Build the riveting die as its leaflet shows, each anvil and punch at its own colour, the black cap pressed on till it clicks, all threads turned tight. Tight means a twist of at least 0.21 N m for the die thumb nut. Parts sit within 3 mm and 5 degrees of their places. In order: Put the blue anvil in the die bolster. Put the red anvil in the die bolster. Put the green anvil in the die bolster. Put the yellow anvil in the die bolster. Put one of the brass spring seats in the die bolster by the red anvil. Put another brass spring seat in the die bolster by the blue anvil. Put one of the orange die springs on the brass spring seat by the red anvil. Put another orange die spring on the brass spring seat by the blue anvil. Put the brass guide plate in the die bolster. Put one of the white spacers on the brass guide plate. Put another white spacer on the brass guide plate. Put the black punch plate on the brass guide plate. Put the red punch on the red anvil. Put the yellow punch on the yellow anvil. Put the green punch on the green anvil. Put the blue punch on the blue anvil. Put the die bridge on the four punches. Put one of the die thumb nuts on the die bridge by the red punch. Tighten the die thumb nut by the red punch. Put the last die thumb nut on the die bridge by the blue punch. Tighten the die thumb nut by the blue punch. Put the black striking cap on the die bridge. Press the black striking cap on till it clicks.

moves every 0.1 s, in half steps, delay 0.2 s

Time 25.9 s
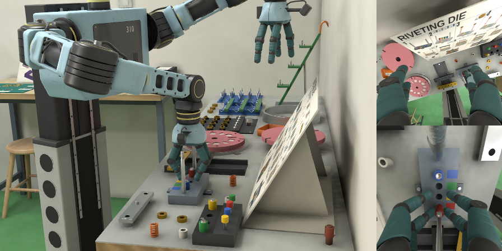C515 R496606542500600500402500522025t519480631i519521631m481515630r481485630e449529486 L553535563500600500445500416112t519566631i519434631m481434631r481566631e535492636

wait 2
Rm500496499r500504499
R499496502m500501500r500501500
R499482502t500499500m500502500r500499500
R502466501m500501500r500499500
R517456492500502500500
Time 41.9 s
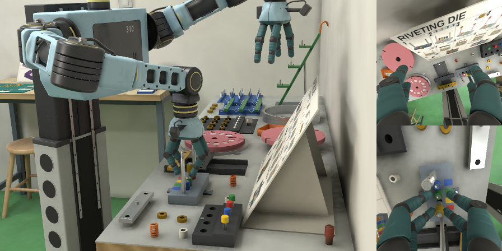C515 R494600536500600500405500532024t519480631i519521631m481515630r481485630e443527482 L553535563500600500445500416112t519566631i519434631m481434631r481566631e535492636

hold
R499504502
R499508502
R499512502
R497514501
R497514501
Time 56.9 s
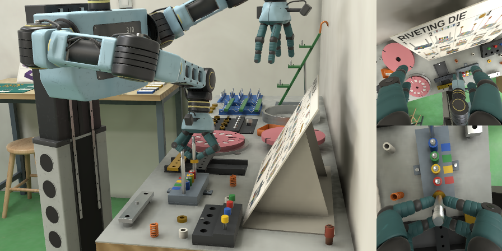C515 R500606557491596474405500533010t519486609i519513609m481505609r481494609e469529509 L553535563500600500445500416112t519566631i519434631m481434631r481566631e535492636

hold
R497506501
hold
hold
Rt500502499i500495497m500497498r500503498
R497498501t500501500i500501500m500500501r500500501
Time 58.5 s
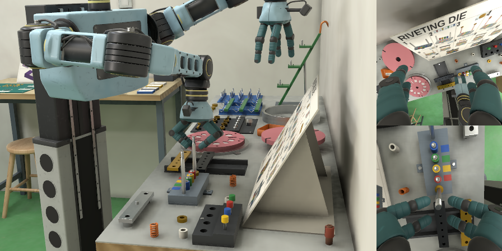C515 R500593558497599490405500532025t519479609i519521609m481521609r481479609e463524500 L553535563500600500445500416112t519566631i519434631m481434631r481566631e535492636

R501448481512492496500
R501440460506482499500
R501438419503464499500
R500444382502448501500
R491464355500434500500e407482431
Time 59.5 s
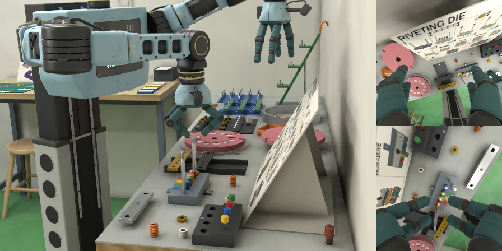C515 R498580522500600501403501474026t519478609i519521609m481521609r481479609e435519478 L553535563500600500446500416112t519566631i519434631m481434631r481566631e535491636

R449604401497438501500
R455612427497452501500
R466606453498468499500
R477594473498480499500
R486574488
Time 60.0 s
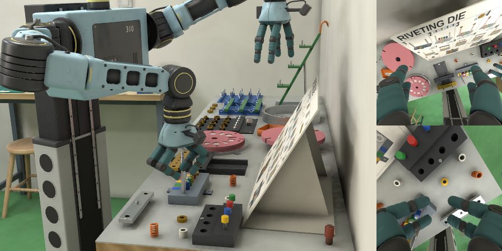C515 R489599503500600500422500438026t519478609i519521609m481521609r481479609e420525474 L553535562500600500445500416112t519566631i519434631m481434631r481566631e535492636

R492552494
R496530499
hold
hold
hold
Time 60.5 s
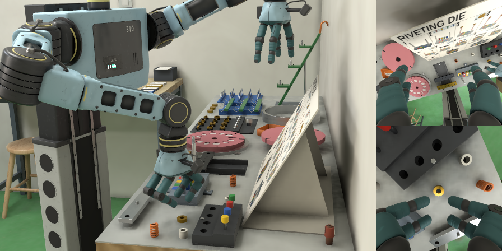C515 R487610501500600500424500435026t519478609i519521609m481521609r481479609e420529474 L553535563500600500445500416112t519566631i519434631m481434631r481566631e535492636

hold
hold
hold
R501498503
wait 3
R499516502
R499532502
R499540502
R501536503500498500500
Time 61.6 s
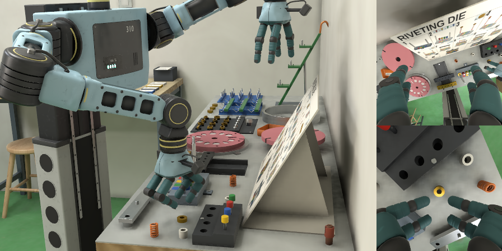C515 R487611501500600500424500435026t519478609i519521609m481521609r481479609e421530474 L553535563500600500445500416112t519566631i519434631m481434631r481566631e535492636

R499526502
R498518503
hold
hold
hold
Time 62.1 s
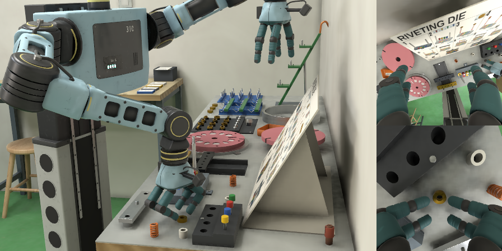C515 R488617501500600500425500434026t519478609i519521609m481521609r481479609e422533475 L553535563500600500445500416112t519566631i519434631m481434631r481566631e535492636

hold
Rt500505500i500495500m500495500r500505500
hold
Rt500505500i500495500m500495500r500505500
Rt500505500i500495500m500495500r500505500
Rt500505500i500495500m500495500r500505500
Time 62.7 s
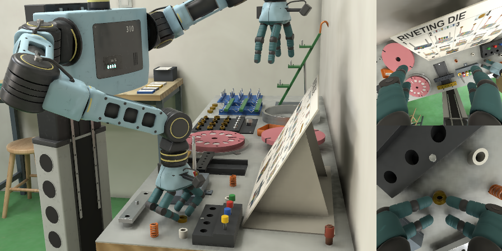C515 R488618501500600500425500434017t519483609i519517609m481517609r481483609e422533475 L553535563500600500445500416112t519566631i519434631m481434631r481566631e535492636

Rt500503500i500498500m500495500r500505500
Rt500499500i500501500m500495500r500505500
Rm500495500r500505500
Rm500495500r500505500
Rm500495500r500505500
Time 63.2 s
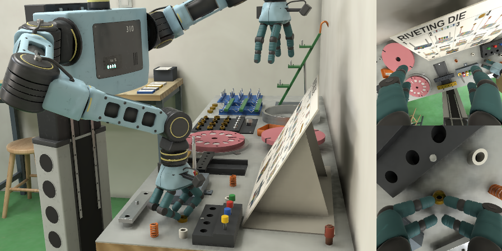C515 R488618501500600500425500434013t519486609i519515609m481510609r481490609e422533475 L553535563500600500445500416112t519566631i519434631m481434631r481566631e535492636

Rm500499500r500501500
Rt500503499i500496498m500498498r500502498
Rt500505497i500493496m500495495r500505495
Rt500506497i500491495m500493494r500507494
R499494502
R499484502
R497468501
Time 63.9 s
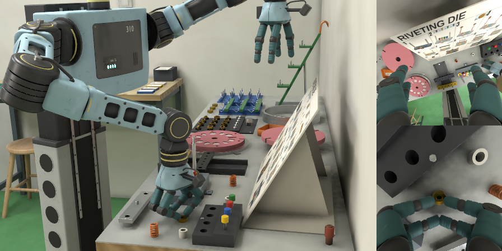C515 R487618501500600500425500434012t519486609i519514609m481506607r481494607e422533475 L553535563500600500445500416112t519566631i519434631m481434631r481566631e535492636

R496450502500496500500
R492432504500486500500
R487414508500470500500
R481402514500448500500
R478394522499426502500e480454494
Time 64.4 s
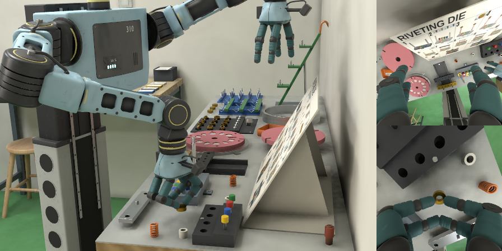C515 R487607501501600500429500429011t519486609i519514609m481506607r481494607e419529474 L553535563500600500445500416112t519566631i519434631m481434631r481566631e535492636

R478394526499408502500
R482402531499394502500t500503499i500496498m500493496r500507496
R487414534501386503500t500502503i500500505m500498502r500501502
R494426537501382503500i500499505
R502440540501380503500t500503503
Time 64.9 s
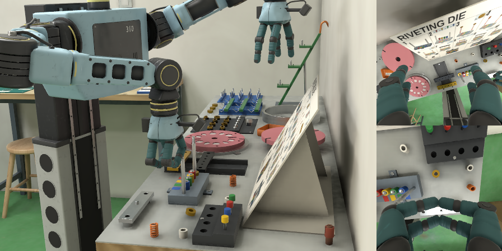C515 R483587506501600499483500401000t519492607i519506605m481506608r481494608e415521473 L553535563500600500445500416112t519566631i519434631m481434631r481566631e535492636

R509454537499390502500t500501500i500500501m500498498r500502498e527478503
R507472526500426500500t500503498i500497498m500494496r500507496
R504486515500462500500t500502498i500498498m500495497r500505497
hold
Rt500501499i500498499m500496497
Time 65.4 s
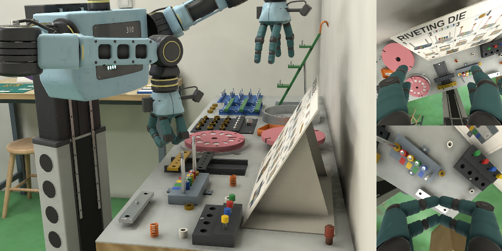C515 R484579512500600500546499411000t519493609i519506609m481506610r481494610e418517474 L553535563500600500445500416112t519566631i519434631m481434631r481566631e535492636

Rm500497497r500504497
hold
R502500501500494500500t500500499i500500499m500499497r500502497
R506500499500484500500t500494500i500506500m500506499r500494499
R512512496500466500500t500490500i500512501m500513500r500487500
R522534493500444500500t500488500i500513501m500514500r500485500
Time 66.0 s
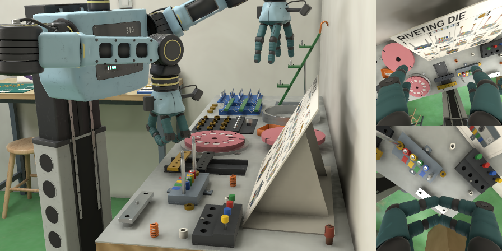C515 R484579512500600500548500412000t519493609i519507608m481507609r481494609e419517474 L553535563500600500445500416112t519566631i519434631m481434631r481566631e535492636

R528562490500426500500r500489500
R532586488500416500500m500505500
R532600488498420499500r500498500
R526604491498432499500
R517598492498450499500r500501500
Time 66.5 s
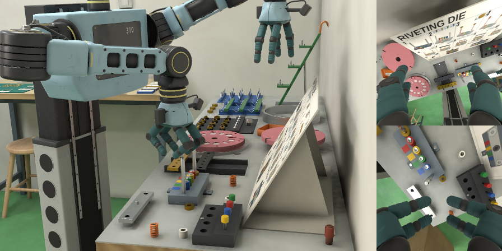C515 R489589510499600500580501441023t519480609i519520609m481521609r481479609e424522475 L553535563500600500445500416112t519566631i519434631m481434631r481566631e535492636

R509586497499466497500m500499500e522528507
R504568498499480497500
R500550500
R500532500
hold
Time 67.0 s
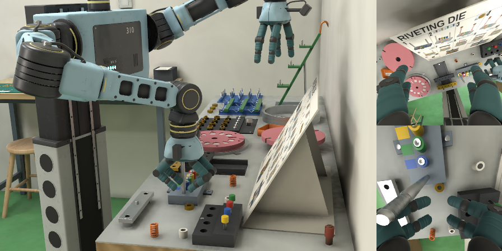C515 R493607509500600500594500467024t519480609i519520609m481520609r481480609e429528476 L553535563500600500445500416112t519566631i519434631m481434631r481566631e535492636

R499506502
hold
hold
hold
R499516502
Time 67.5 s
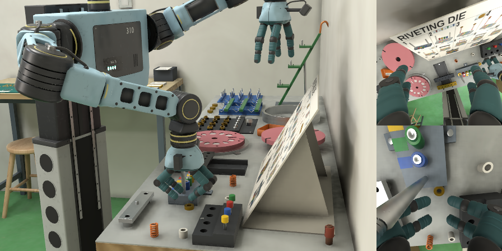C515 R493610509500600500595500468024t519480609i519520609m481520609r481480609e429529476 L553535563500600500445500416112t519566631i519434631m481434631r481566631e535492636

R499534502
R499540502
R497536501
R497526501
R497518501
R499510502
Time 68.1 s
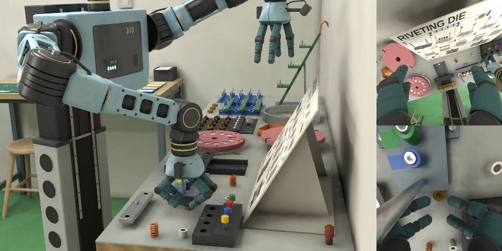C515 R493616509500600500595500468024t519480609i519520609m481520609r481480609e430532477 L553535563500600500445500416112t519566631i519434631m481434631r481566631e535492636

hold
hold
hold
hold
Rt500505500i500495500m500495500r500505500
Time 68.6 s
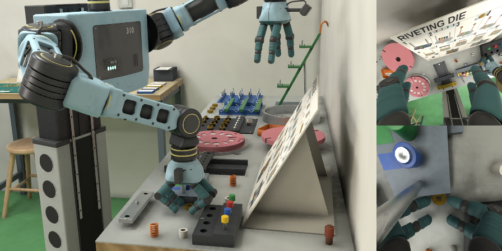C515 R493618509500600500595500468024t519480609i519520609m481520609r481480609e430532477 L553535563500600500445500416112t519566631i519434631m481434631r481566631e535492636

hold
Rt500505500i500495500m500495500r500505500
Rt500505500i500495500m500495500r500505500
Rt500503500i500499500m500495500r500505500
Rt500499500m500495500r500505500
Rm500495500r500505500
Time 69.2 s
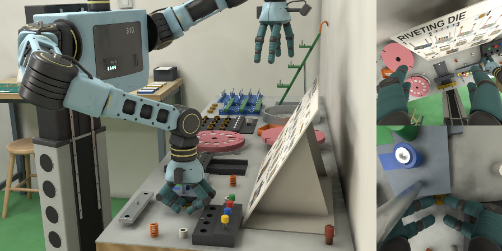C515 R493618509500600500595500468012t519486609i519515610m481513609r481487609e430532477 L553535563500600500445500416112t519566631i519434631m481434631r481566631e535492636

Rm500495500r500505500
Rm500495500r500505500
Ri500499500m500499500r500501500
Rt500502499i500496498m500498498r500502498
Rt500503499m500498497r500503497
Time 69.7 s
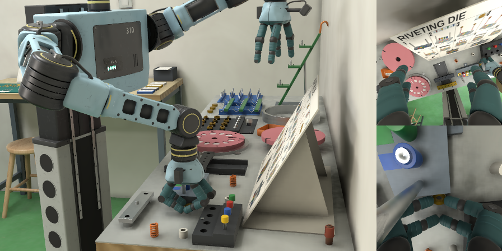C515 R493618509500600500595500468013t519485609i519514609m481507609r481493609e430532477 L553535563500600500445500416112t519566631i519434631m481434631r481566631e535492636

R497494501i500496498m500497497
R497484501t500503499i500496498
R497468501i500495497m500497498r500504497
R497452501t500504498i500495497m500496498
R492432502i500494497m500495497r500505497
R485416504i500493496
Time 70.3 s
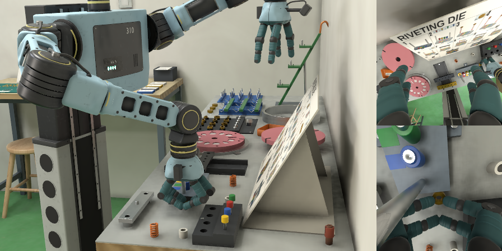C515 R493614509500600500595499468010t519486609i519513608m481506608r481494608e429531477 L553535563500600500445500416112t519566631i519434631m481434631r481566631e535492636

R478396507500498500500t500505497i500492495m500494496r500506496
R470382509501496503500
R468376515501492503500
R469380520501490503500
R482396527499490502500e491454499
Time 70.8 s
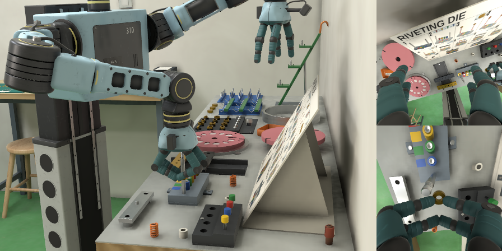C515 R489594510501600500595499469010t519486609i519513609m481505607r481494608e423523474 L553535563500600500445500416112t519566631i519434631m481434631r481566631e535492636

R498416532499490502500
R513448535501490503500
R523484534502492501500
R522514524502494501500
R514526514
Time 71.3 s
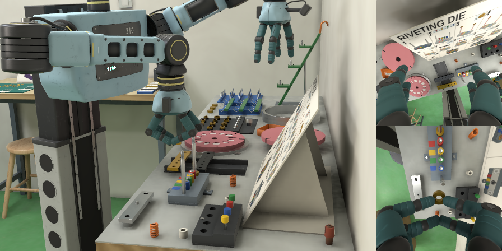C515 R488579516500600500597500476010t519486609i519513609m481505607r481494608e424516475 L553535563500600500445500416112t519566631i519434631m481434631r481566631e535493636

R504524508
R501516503
R499508502
hold
hold
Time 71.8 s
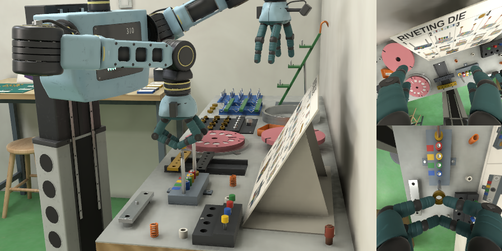C515 R490583518500600500597500477010t519486609i519513609m481505607r481494608e427518476 L553535563500600500445500416112t519566631i519434631m481434631r481566631e535492636

hold
R499504502
R499508502
R499514502
R499518502
R499524502
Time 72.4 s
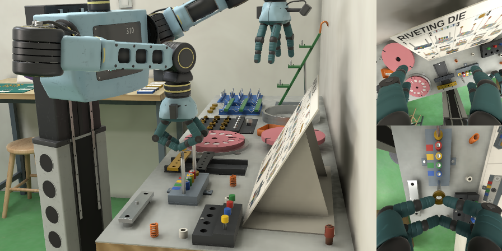C515 R491584518500600500597500477010t519486609i519513609m481505607r481494608e428519476 L553535563500600500445500416112t519566631i519434631m481434631r481566631e535493636

R499530502
R499534502498500499500
R497534501500500500500
R497536501508500498500
R497538501518500495500
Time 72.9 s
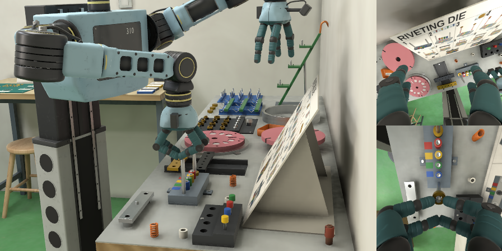C515 R491590518500600500597500477010t519486609i519513609m481505607r481494608e428521476 L553535563500600500445500416112t519566631i519434631m481434631r481566631e535493636

R497542501527500492500
R497544501533500491500
R497546501534500492500
R499546502530500491500
R500548500522500493500
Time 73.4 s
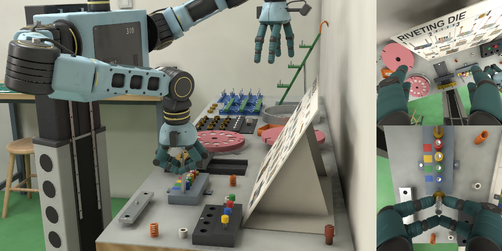C515 R491599518504598517597500478010t519486609i519513609m481505607r481494608e423527474 L553535563500600500445500416112t519566631i519434631m481434631r481566631e535493636

R500550500
R497550501
R497548501
R499534502
hold
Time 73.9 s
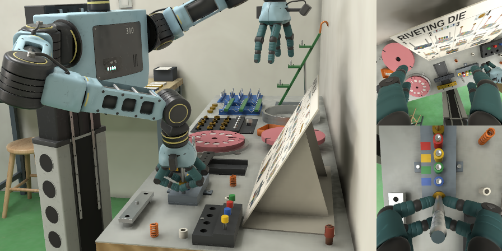C515 R491609518506596527597500478010t519486609i519513609m481505607r481494608e421532475 L553535563500600500445500416112t519566631i519434631m481434631r481566631e535493636

hold
hold
hold
Rt500503498i500496497m500497498r500503498 L491510499500504500500t500488500i500512500m500512500r500488500
R498496499t500501500i500501500m500499500r500499500 L483524496500508500500
R497486501t500498500i500502500m500502500r500498500 L470552492500514500500t500489500i500511500m500511500r500489500
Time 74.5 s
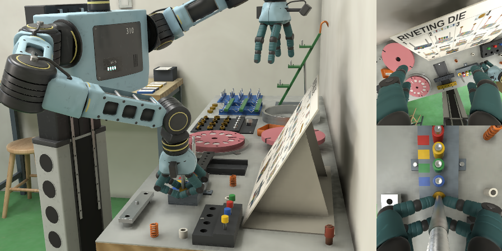C515 R491611518507596527597500478010t519486609i519513609m481506608r481494608e421533475 L553535563500600500445500416111t519563631i519436631m481436631r481564631e535493636

R497474501t500495500i500504500m500504500r500496500 L457576488500518500500t500489499i500510499m500510499r500490499
R499452502t500491500i500508500m500514500r500487500e499474497 L443600484500522500500t500489500i500511500m500511500r500489500
R499436502499500502500t500494500i500506500e498468496 L437616482500526500500t500489500i500511500m500511500r500489500
R499424502487500506500 L434626480499528502500t500488500i500512500m500512500r500488500
R498424503474500507500m500505500 L434630480497528501500t500488500i500511500m500511500r500489500
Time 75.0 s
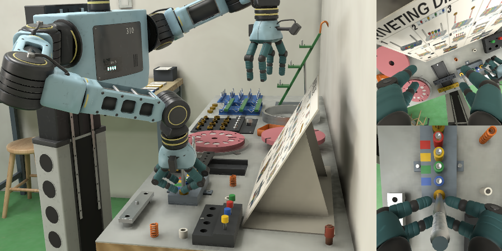C515 R491605518507596526597499478024t519479609i519520609m481516608r481484609e420530474 L545550560500600501435501424074t519544631i519454631m481454631r481546631e537497636

R501428503463500509500m500503500 L434632480497528501500t500495500i500511500m500511500r500489500
R501436503460500509500m500502500 L436632481497528501500t500495500i500505500m500505500r500495500e507546464
R501444503466500508500m500501500 L436630481499528502500i500505500m500505500r500495500
R497452498477502506500m500500501 L440628482499526502500t500496499i500504499m500504499r500496499
R486456478486504503500 L443618484499524502500t500499500i500501500m500501500r500499500
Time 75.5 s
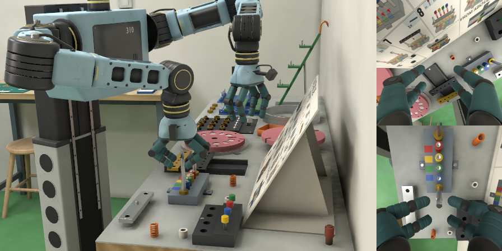C515 R491591518502600506597500477026t519479609i519521609m481521608r481480609e426522475 L532577555500600501422500438050t519533631i519466631m481466631r481534631e539506629

R472460455493508503500 L450606486498520499500i500501500m500501500r500499500
R457466428497514501500 L457588488498516499500
R445474410499516502500 L468574491498514499500
R443484409500518500500 L477554494
R449494418499516502500 L488540497
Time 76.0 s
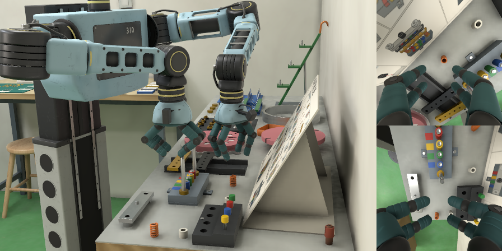C515 R485584508501600500596499471026t519479609i519521609m481521609r481480609e417519473 L523598552500600501414500450047t519532631i519468631m481468631r481532631e539516621

R463504439499512502500
R476510460499508502500
R487510479
hold
L499500504
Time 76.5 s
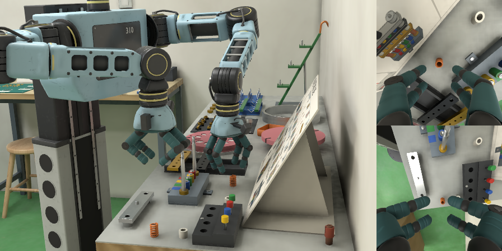C515 R478584495500600500593500464026t519479609i519521609m481521609r481480609e405520473 L521603551500600500413500451047t519532631i519468631m481468631r481532631e538519619

hold
hold
hold
R499498502
hold
hold
L498498503
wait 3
L501516503t500494500i500506500m500506500r500494500
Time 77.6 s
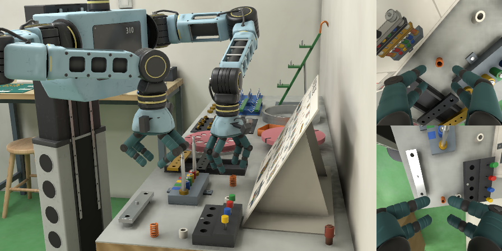C515 R478584495500600500593500464026t519479609i519521609m481521609r481480609e405520473 L521603551500600500413500451047t519532631i519468631m481468631r481532631e539518620

L499532502t500488500i500512500m500512500r500488500
L499540502t500488500i500512500m500512500r500488500
L499534502t500488500i500512500m500512500r500488500
L499526502t500497499i500504499m500504499r500496499
R498498503 L499516502t500494498i500509497m500509497r500491497
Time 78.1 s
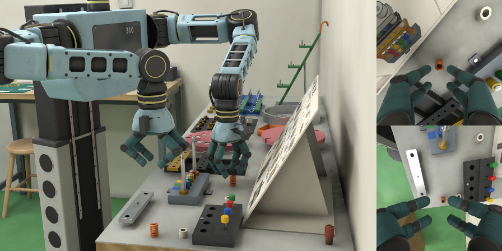C515 R478585495500600500593500464026t519479609i519521609m481521609r481480609e405520473 L521609551500600500413500451022t519519631i519480631m481480631r481520631e538521619

Lt500499500i500502500m500502500r500498500
Lt500496500i500506499m500506499r500494499
Lt500494499i500508498m500507498r500493498
L501498503t500494498
L501486503t500493498i500509497m500506498r500494498
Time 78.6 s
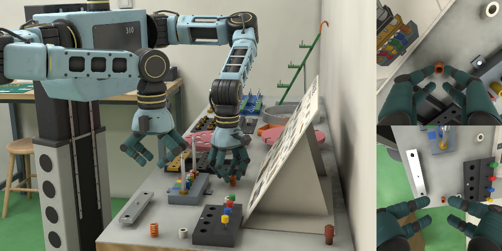C515 R478584495500600500593500464026t519479609i519521609m481521609r481480609e405520473 L521611551500600500413500451013t519515631i519485630m481488630r481512630e538522618

L499468502
L495438504500502500500e502462508
L487412506500506500500i500510497
L471386512500512500500
L452368518500518500500
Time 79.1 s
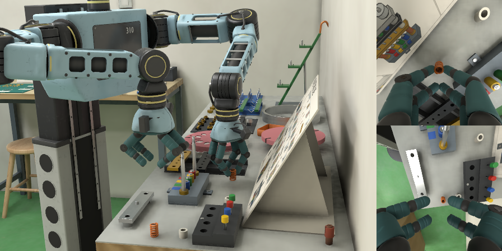C515 R478584495500600500593500464026t519479609i519521609m481521609r481480609e405520473 L521603551500600500412500452012t519514631i519485631m481493628r481507628e538518620

L429368527500528500500
L411380532502534501500
L406408533502536501500
L412436530502534501500
L434470523502526501500
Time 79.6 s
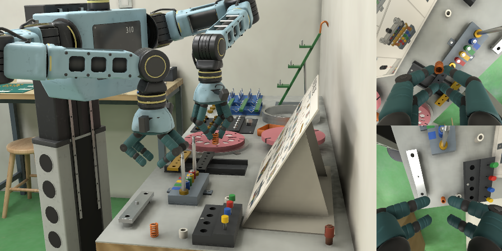C515 R478584495500600500593500464026t519479609i519521609m481521609r481480609e405520473 L507579555501600499405500469012t519514631i519485631m481493628r481507628e538505624

L456494516502518501500
L476506511
hold
L495504504
hold
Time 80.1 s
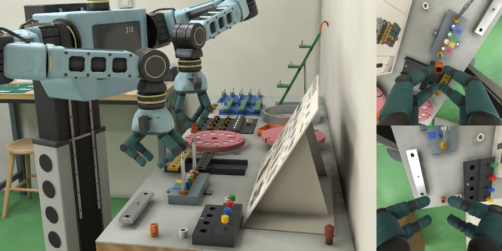C515 R478584495500600500593500464026t519479609i519521609m481521609r481480609e405520473 L498576558500600500402500481012t519514631i519485631m481493628r481507628e537504622

L498500503
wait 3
L499504504
L499510504e498498499
L498514503
L498518503
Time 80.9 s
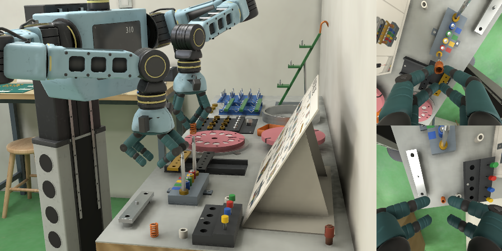C515 R478584495500600500593500464026t519479609i519521609m481521609r481480609e405520473 L498577559500600500402500481012t519514631i519485631m481493628r481507628e537504622

L498522503
L499526502
L501532503
L501538503
L499548504
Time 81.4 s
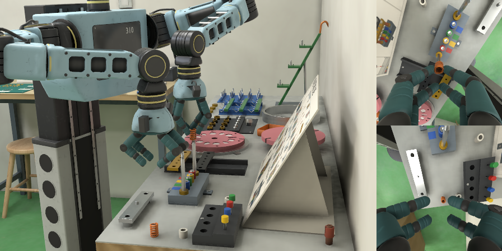C515 R478584495500600500593500464026t519479609i519521609m481521609r481480609e405520473 L498581559500600500402500481012t519514631i519485631m481493628r481507628e537505621

L498556503
L498564503
L499566502
L499568504
L499564504
